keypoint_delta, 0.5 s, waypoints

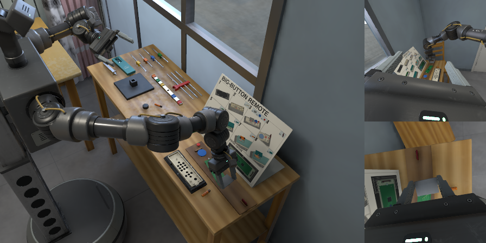R 177 1058 719, 26 92 -30, -77 0 -64, 57. L -238 689 1062, 80 7 -60, -57 40 -72, 110. Base. Camera 1133, 0 71 70, 100 0 0

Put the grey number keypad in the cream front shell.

R413500529488501568568500527 L500500501501500500501500500 B500500500
